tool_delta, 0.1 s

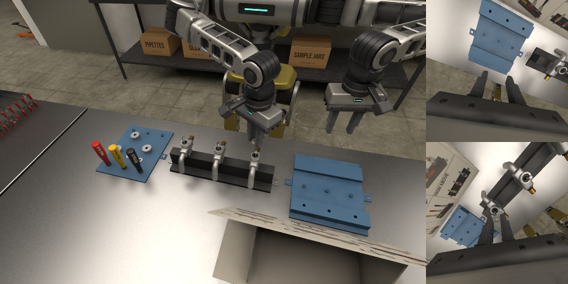R 78 465 436, 0 100 1, -61 0 79, 16. L 293 441 437, 0 100 0, -99 0 12, 40. Base. Camera 1498, -6 73 68, 100 8 0

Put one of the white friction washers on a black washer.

R499495513501500500484 L500500500500500500500 B500500500
